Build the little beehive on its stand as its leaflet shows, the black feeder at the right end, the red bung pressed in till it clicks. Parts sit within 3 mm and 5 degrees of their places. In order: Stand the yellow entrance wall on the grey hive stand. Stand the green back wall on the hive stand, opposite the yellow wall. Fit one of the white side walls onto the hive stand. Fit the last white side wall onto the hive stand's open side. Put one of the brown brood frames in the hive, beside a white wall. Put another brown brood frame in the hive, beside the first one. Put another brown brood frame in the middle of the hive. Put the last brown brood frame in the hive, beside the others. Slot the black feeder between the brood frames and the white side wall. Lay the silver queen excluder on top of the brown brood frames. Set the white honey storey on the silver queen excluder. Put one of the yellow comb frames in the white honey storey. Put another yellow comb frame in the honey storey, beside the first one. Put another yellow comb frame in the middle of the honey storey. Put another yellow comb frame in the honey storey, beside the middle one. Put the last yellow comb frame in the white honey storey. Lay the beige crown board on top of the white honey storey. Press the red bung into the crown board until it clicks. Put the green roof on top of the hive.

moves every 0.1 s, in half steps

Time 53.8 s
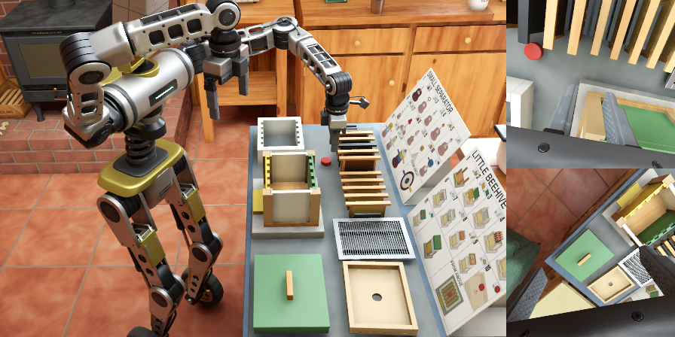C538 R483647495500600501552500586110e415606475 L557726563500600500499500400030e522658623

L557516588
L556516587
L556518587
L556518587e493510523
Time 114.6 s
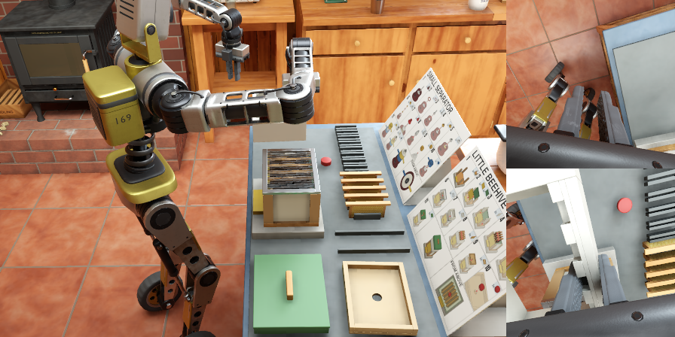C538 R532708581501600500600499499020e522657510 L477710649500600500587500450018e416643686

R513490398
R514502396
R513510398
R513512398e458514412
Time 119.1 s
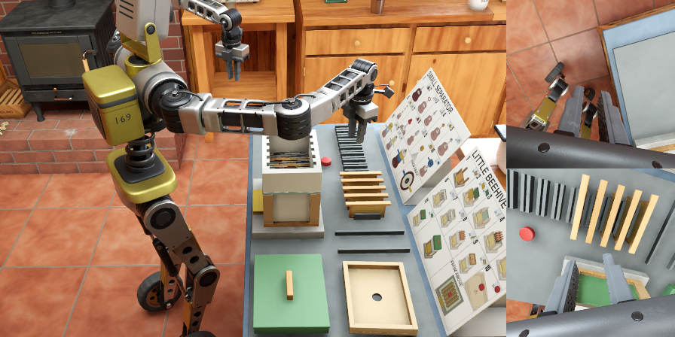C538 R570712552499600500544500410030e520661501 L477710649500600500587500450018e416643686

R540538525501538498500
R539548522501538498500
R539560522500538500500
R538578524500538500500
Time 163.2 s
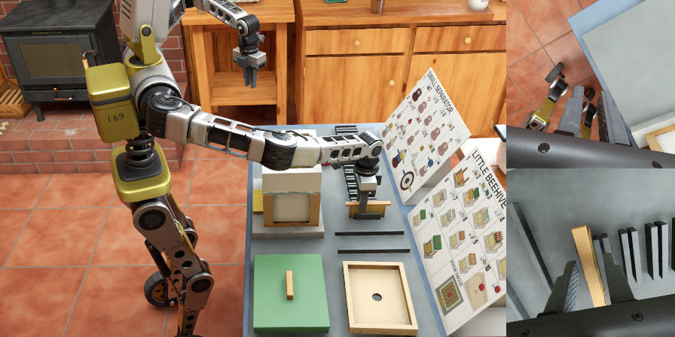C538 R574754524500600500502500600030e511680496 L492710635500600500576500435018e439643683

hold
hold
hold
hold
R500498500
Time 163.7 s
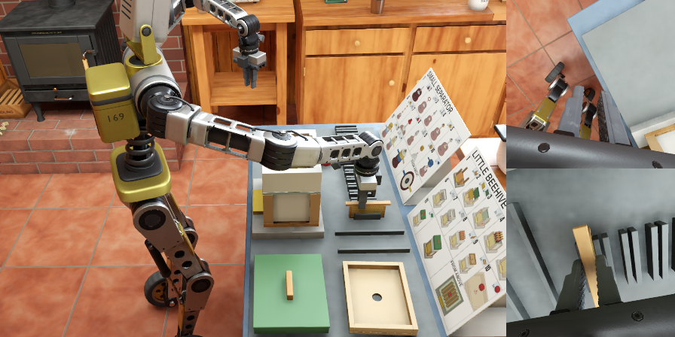C538 R574754524500600500502500600013e511680496 L492710635500600500576500435018e439643683

R500480500
R500458500
R500430500
R500408500
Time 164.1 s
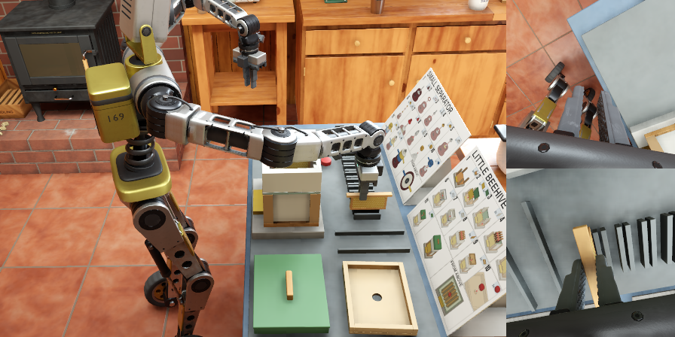C538 R574746524500600500502500600014e511676493 L492710635500600500576500435018e439643683

R500394500e499446482
R498390499
R494390498
R490392498
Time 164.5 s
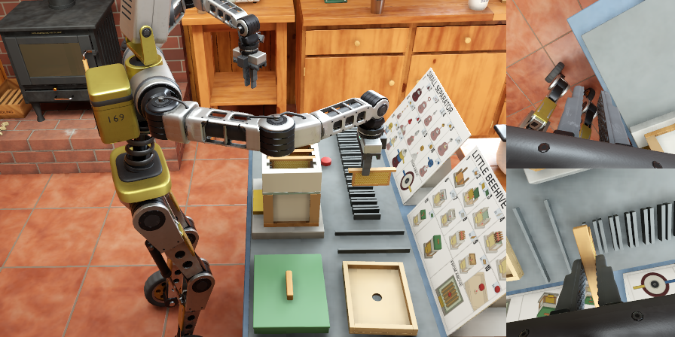C538 R573719524500600500502500600014e510665490 L492710635500600500576500434018e439643683

R477396497
R461402495
R440412493
R426422492
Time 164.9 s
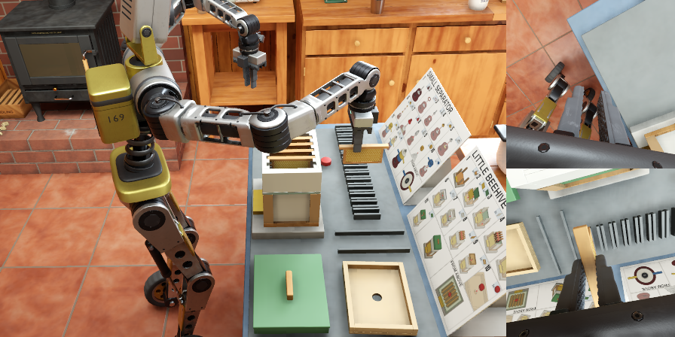C538 R563699523500600500502500600014e506657483 L492710635500600500576500435018e439643683

R412440488
R403456489
R397468489
R393476487e454500443
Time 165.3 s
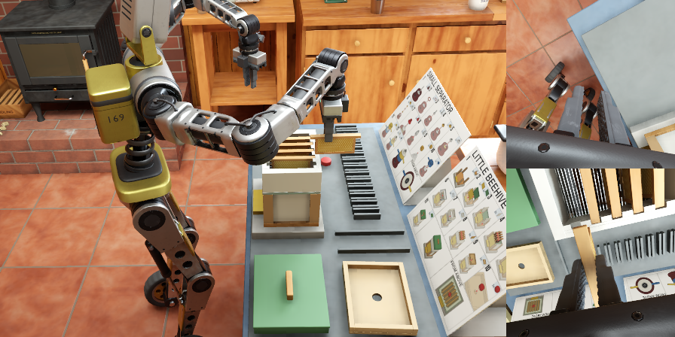C538 R545690521501600500502500600014e498655470 L492710635500600500576500435018e439643683

R391480487501500503500e453500446
R393486487e456506454
R401500488e458512459
R416518490e460512465
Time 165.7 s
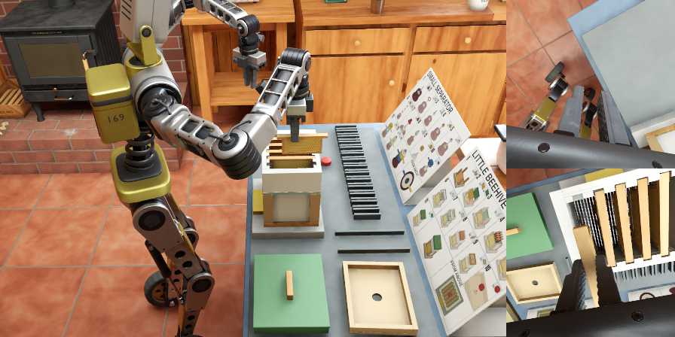C538 R520688518501600500502500600014e488656460 L492710635500600500576500435018e439643683

R448530494
R478536500
R495526502
hold
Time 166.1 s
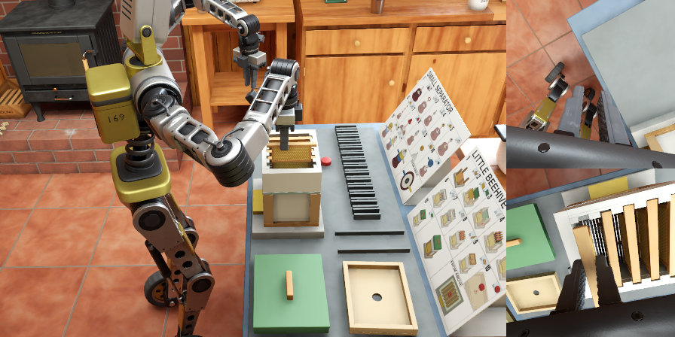C538 R515693518500600500502500600014e484658456 L492710635500600500576500435018e439643683

R500500500
hold
R502502501
R500514500
R500530500
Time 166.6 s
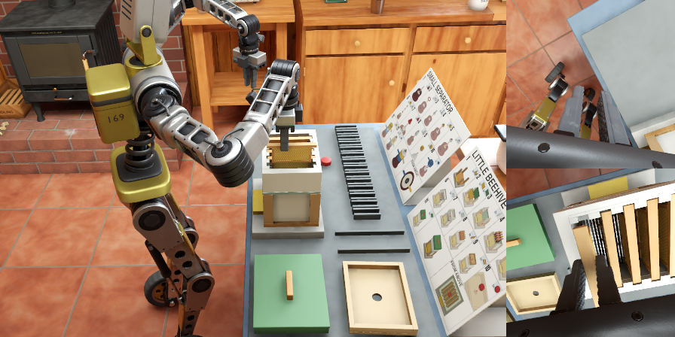C538 R516694518500600500502500600014e484658456 L492710635500600500576500435018e439643683

R500546500
R500554500
R500548500
R500534500
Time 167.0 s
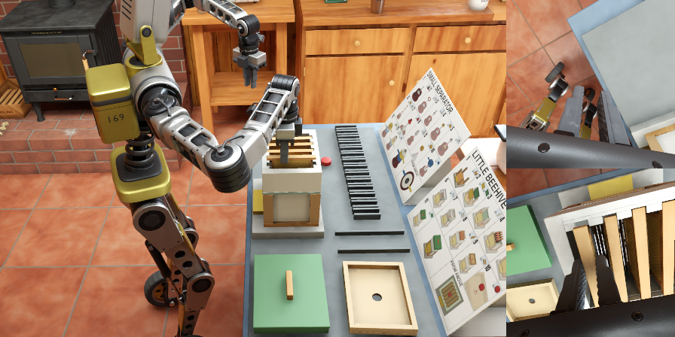C538 R516705518499600500502500600014e483661455 L492710635500600500576500434018e439643683

R500516500
hold
hold
R500508500
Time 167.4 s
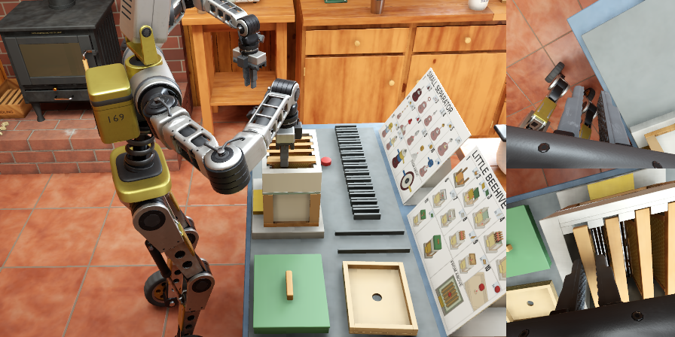C538 R516707518500600500502500600014e482662455 L492710635500600500576500435018e439643683

R500516500
R500518500
R500516500
hold
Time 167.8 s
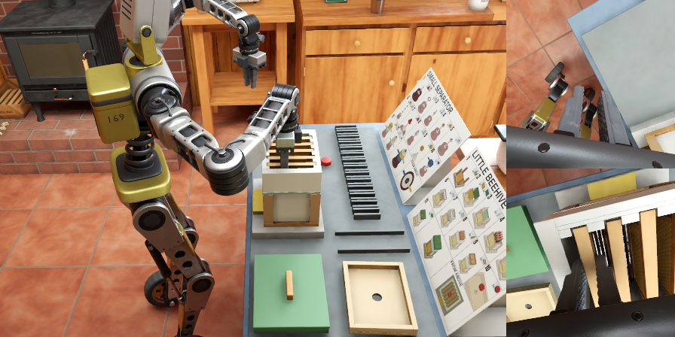C538 R516711518500600500502500600014e482663455 L492710635500600500576500435018e439643683

hold
hold
R500500500500500500504
hold
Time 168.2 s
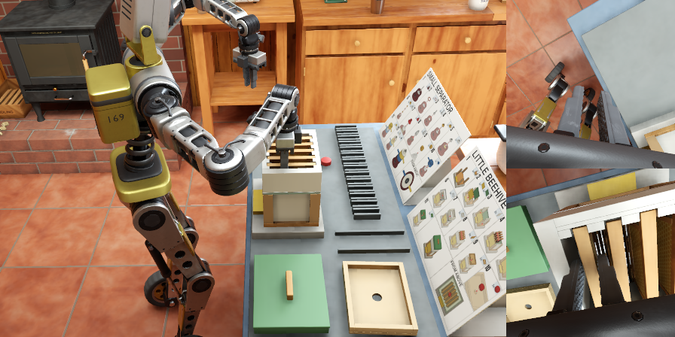C538 R516711518500600500502500600018e482663454 L492710635500600500576500435018e439643683

R500490500
R500472500
R506454491500506500500
R513442477500516500500
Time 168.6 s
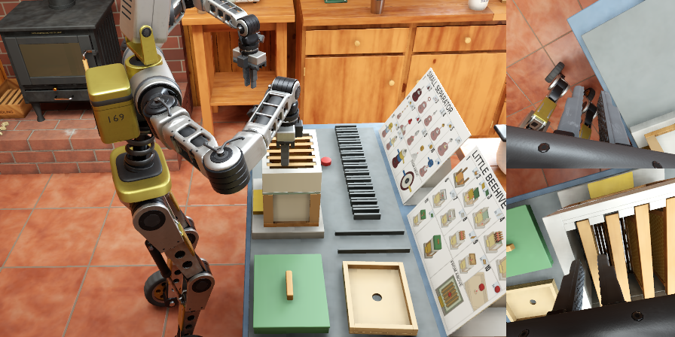C538 R516704516500600500505500600018e482662455 L492710635500600500576500435018e439643683

R521454463500526500512
R526484452500532500500
R529510445500534500500
R529520445500536500500
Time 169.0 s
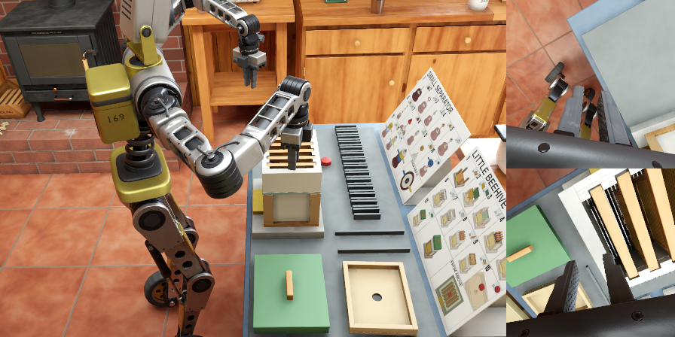C538 R522701506500600501529500596030e478662452 L492710635500600500576500434018e439643683

R531522445500538500500
R531522445498538499500
R531524445498536499500
R531524445500536500500
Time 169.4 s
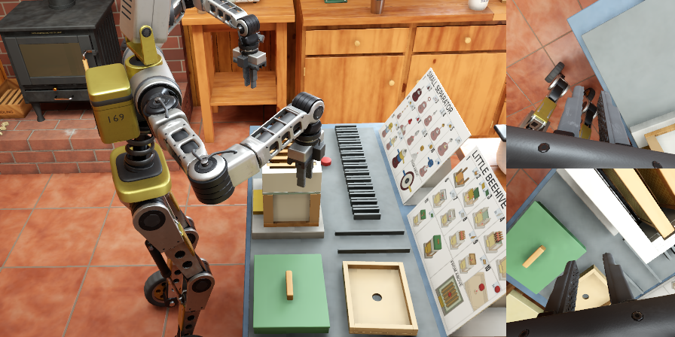C538 R528706494500600500554500584030e474664450 L492710635500600500576500435018e439643683

R531522445500538500500
R531522445498536499500
R530522447498536499500
R528522447500536500500
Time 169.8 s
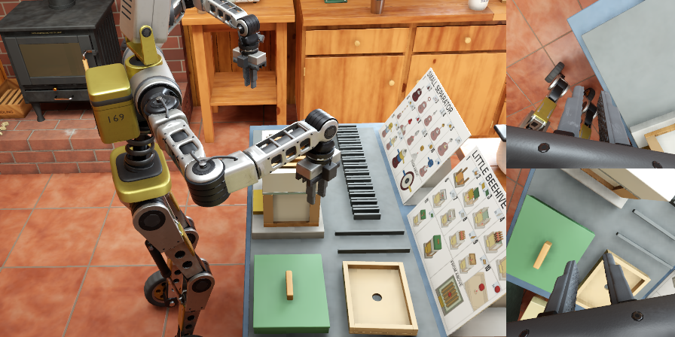C538 R535711482499600500575501566030e472665449 L492710635500600500576500435018e439643683

R529522445501536498500
R529522445501538498500
R531524445498538499500
R531528445498536499500
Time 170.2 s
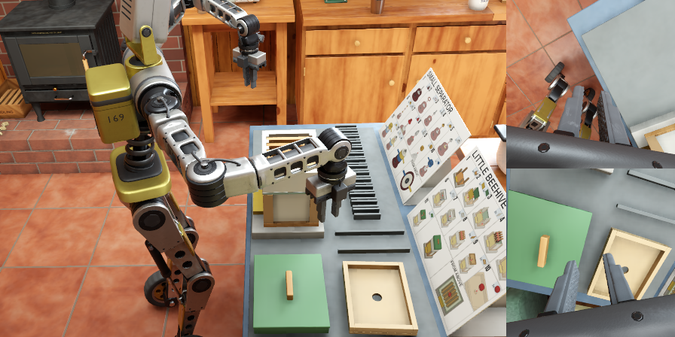C538 R541716470500600500590500543030e473666449 L492710635500600500576500435018e439643683

R531532445500536500500
R530536447500536500500
R530546447498536499500
R531560445499536497500
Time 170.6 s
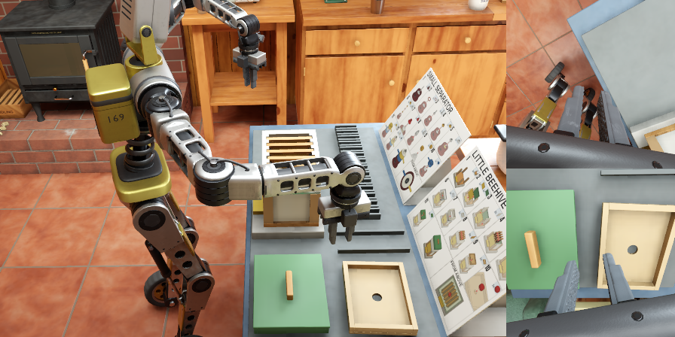C538 R547723460499600500598501520030e476666451 L492710635500600500576500435018e439643683

R529574449501534498500e526502515 Le500500500
R524586456500530500500
R520590467498524499500
R512594477498516499500
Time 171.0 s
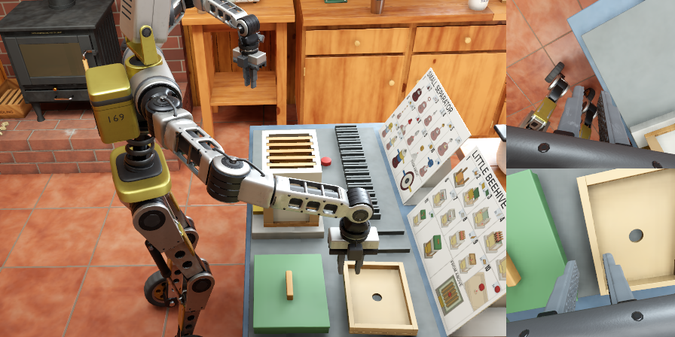C538 R552744450499600500600501496030e483668455 L492710635500600500576500435018e439643683

R507580488501508498500
R504558495
R503534499
R500514500498500499500
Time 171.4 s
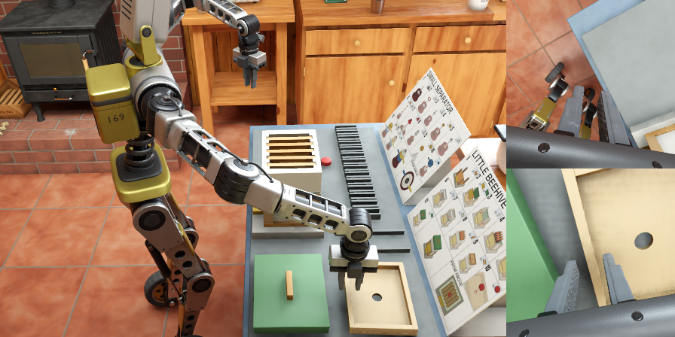C538 R553755449500600500600500494030e487673458 L492710635500600500576500435018e439643683

hold
hold
hold
R500510500
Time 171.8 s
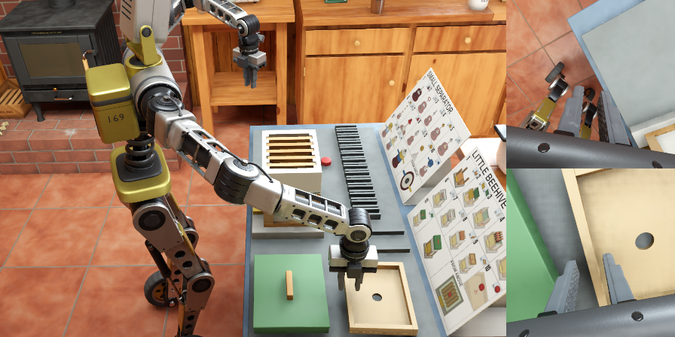C538 R553755449500600500600500493030e487673458 L492710635500600500576500435018e439643683

R501522498
R500530500
R500528500
R500522500
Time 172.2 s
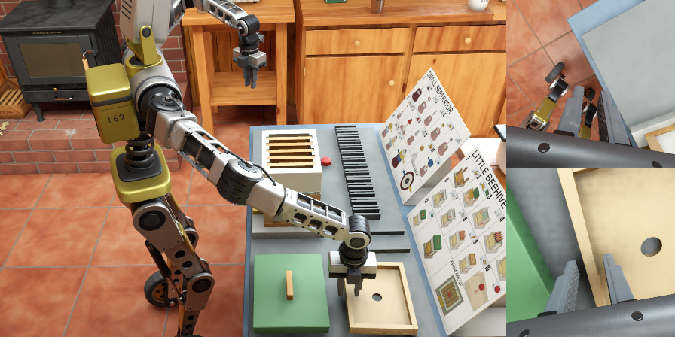C538 R553761448500600500600500494030e488675460 L492710635500600500576500435018e439643683

R500516500
R500510500
hold
hold
R500500500500500500470
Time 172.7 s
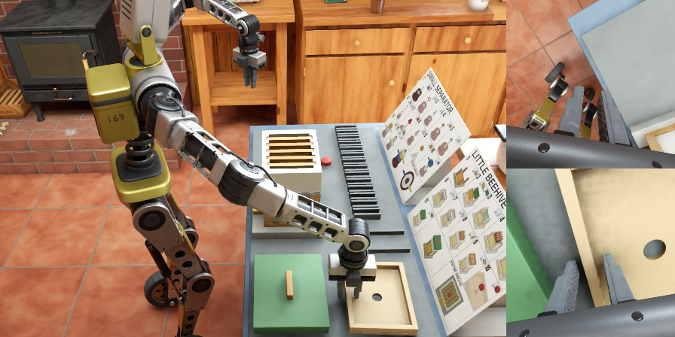C538 R553762448500600500600500493030e489676461 L492710635500600500576500434018e439643683

hold
hold
hold
R500496500
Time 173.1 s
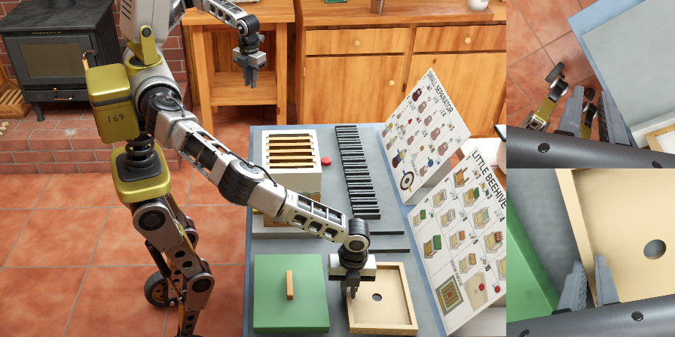C538 R553762448500600500600500493011e489676461 L492710635500600500576500435018e439643683

R500480500
R500458500
R500430500
R500408500
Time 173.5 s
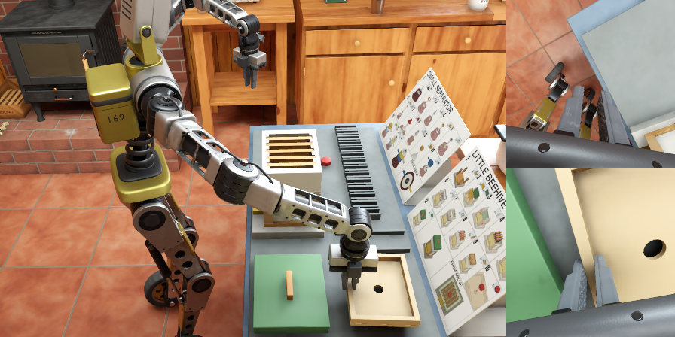C538 R553751448500600500600500493011e487673458 L492710635500600500576500435018e439643683

R499396502
R497392507
R492394514
R487396521
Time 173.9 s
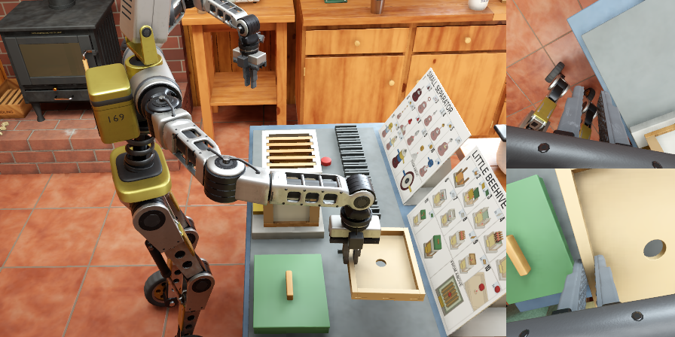C538 R552729451500600500600500493011e481667453 L492710635500600500576500435018e439643683

R481400531
R477406542
R469416555500498500500
R463426565
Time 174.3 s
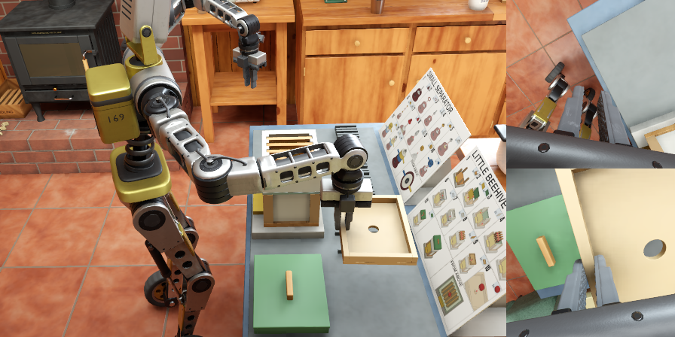C538 R546709460500600499600500494011e476665451 L492710635500600500576500435018e439643683

R455438575
R451450584
R450466588502498501500
R448476591
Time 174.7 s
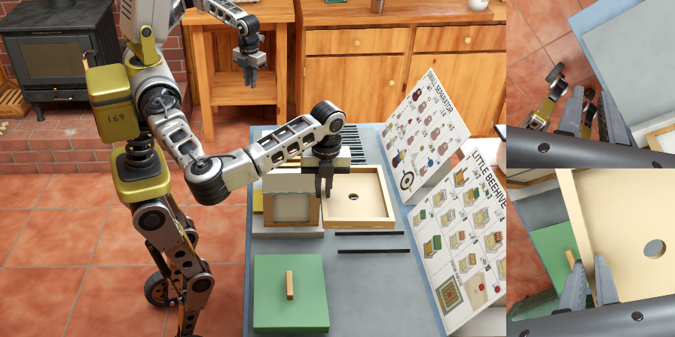C538 R537700475500600499600500494011e473664449 L492710635500600500576500435018e439643683

R445486594502498501500
R444494596
R444500596502498501500
R444502596e515490510
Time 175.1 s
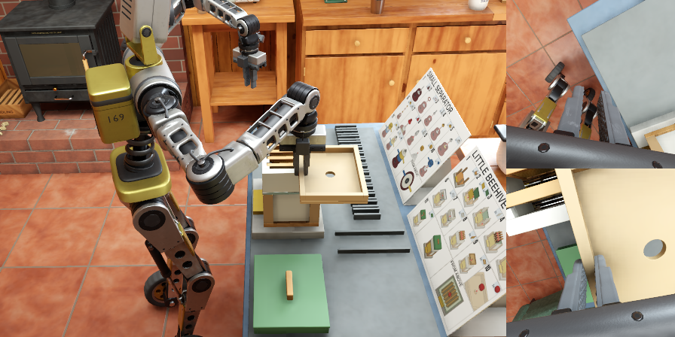C538 R524698498500600499600500495011e474664449 L492710635500600500576500434018e439643683

R444502596502498501500e521486513
R444502596e531482519
R444502596502498501500
R445502594
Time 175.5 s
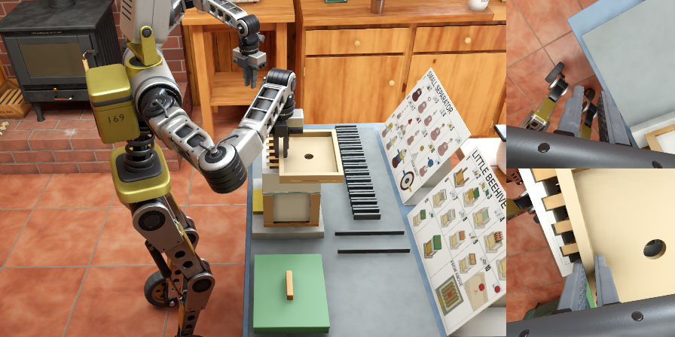C538 R512699518500600500600500497011e480660454 L492710635500600500576500434018e439643683

R446502591502498501500
R452504582
R465506559500498500500
R477508536
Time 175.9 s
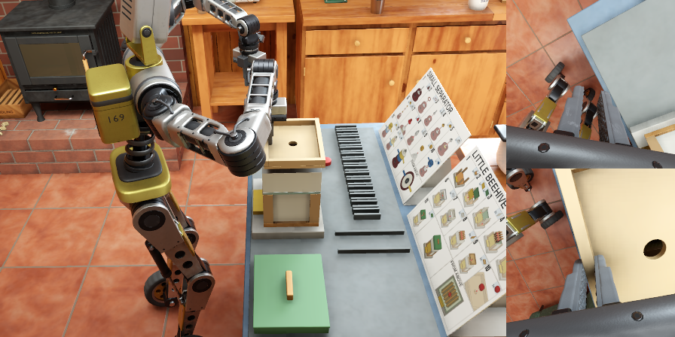C538 R503700532500600499600500498011e491656462 L492710635500600500576500435018e439643683

R489504517
hold
hold
R500500500
R500502500
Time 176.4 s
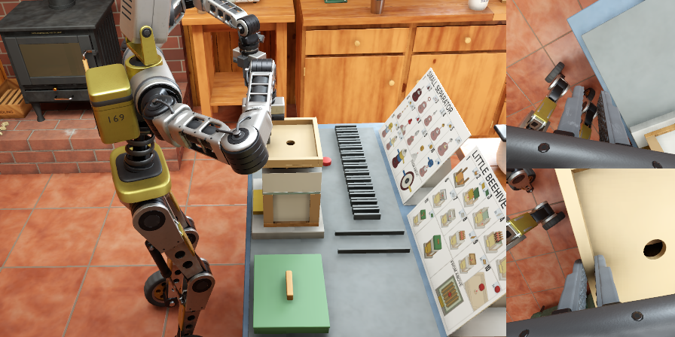C538 R502700534500600500600500498011e492656463 L492710635500600500576500434018e439643683

R500512500501500498500
R500520500
R500520500
R500514500
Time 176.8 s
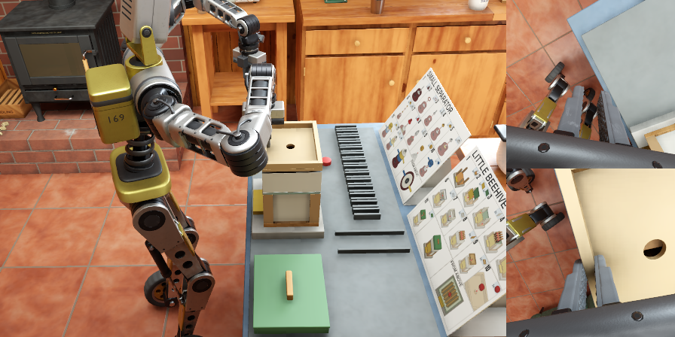C538 R502704534500600500600500498011e492657463 L492710635500600500576500434018e439643683

R500508500
hold
hold
R500498500
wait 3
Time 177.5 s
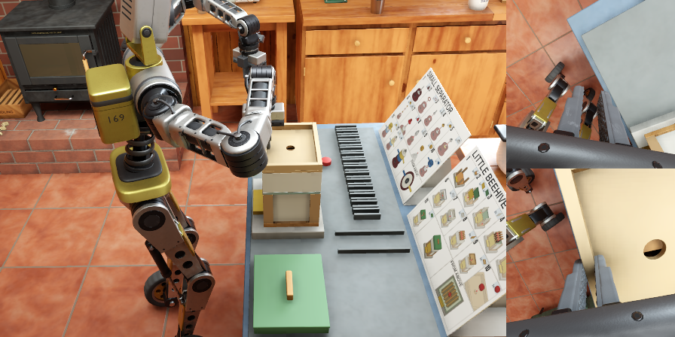C538 R502705534500600500600500498011e492657463 L492710635500600500576500435018e439643683

R500500500500500500519
hold
hold
hold
R500494500
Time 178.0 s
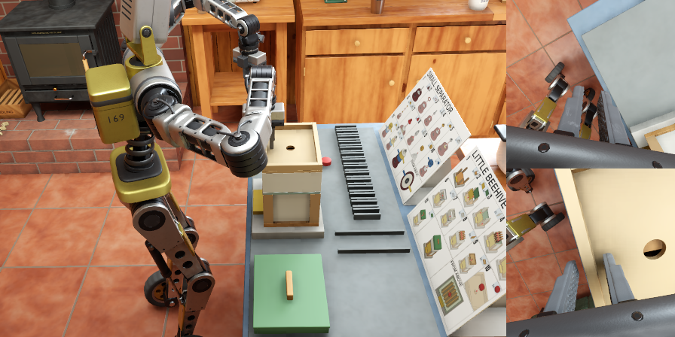C538 R502705534500600500600500498030e492657463 L492710635500600500576500435018e439643683

R500478500
R502460494
R511450478
R520458454
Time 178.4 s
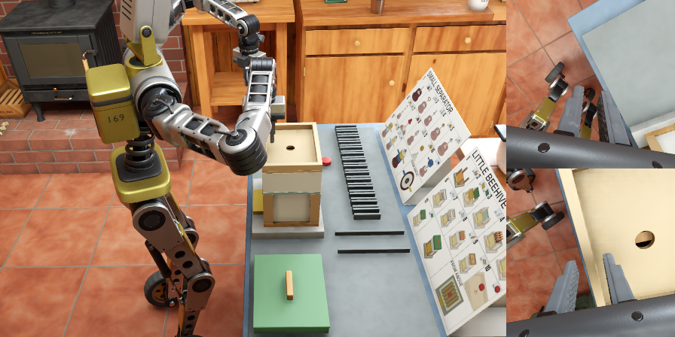C538 R503697532500600500600500498030e491656462 L492710635500600500576500435018e439643683

R531482428
R538504410
R541510402
R542510405
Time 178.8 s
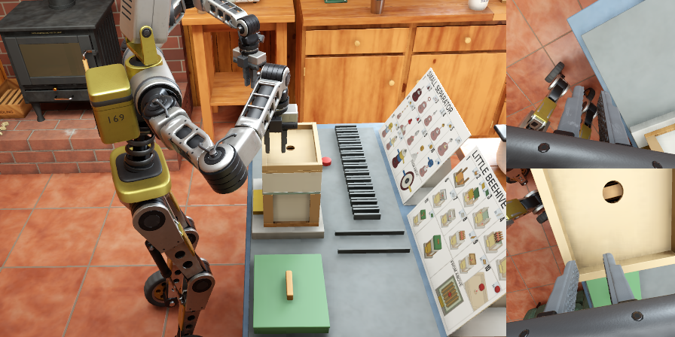C538 R511696514500600501600500498030e479661452 L492710635500600500576500434018e439643683

R542510405
R536522415
R522550444
R512566475
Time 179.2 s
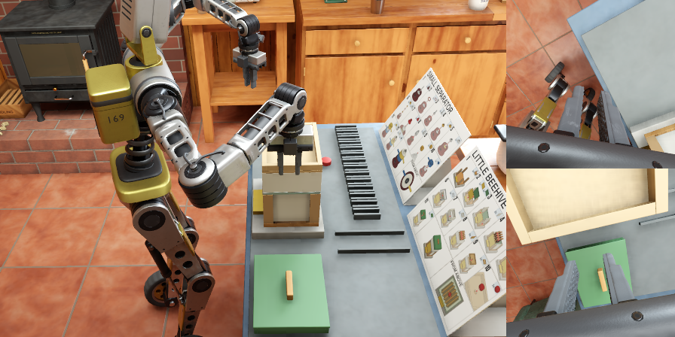C538 R518702497500600500600500497030e469665447 L492710635500600500576500435018e439643683

R505556493
R500536500
R499516502
hold
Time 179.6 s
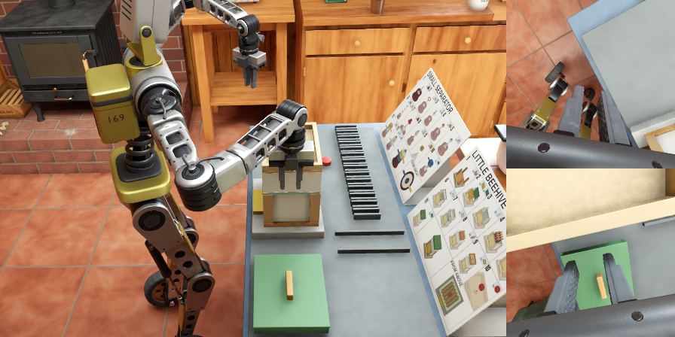C538 R519710496500600500600500498030e467666447 L492710635500600500576500435018e439643683

R500500500
hold
B500500498
B500500489
B500500475
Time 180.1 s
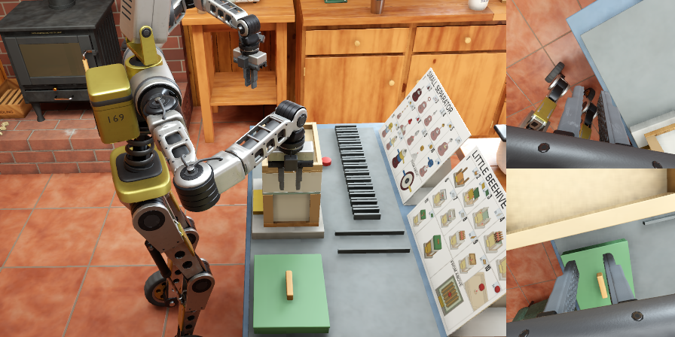C538 R518710495500600500600500496030e466666446 L493710634500600500575500434018e441643682

L501500498 B500500460
R499500497 B500500448
L501500498 B500500439
B500500432
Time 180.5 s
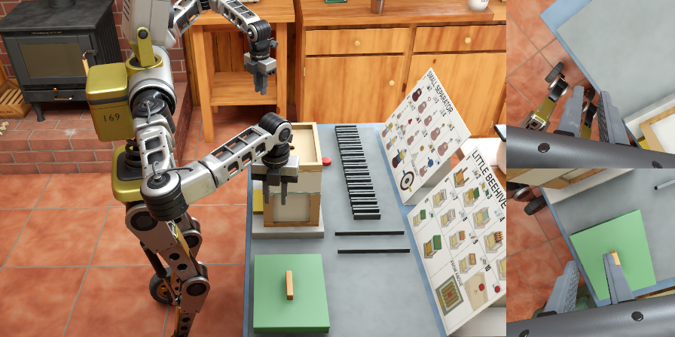C538 R506710480500600500598500482030e448666439 L502710621500600500564500423018e458643676

B500500428
R498500499 L501500498 B500500427
B500500430
R500500500 B500500436
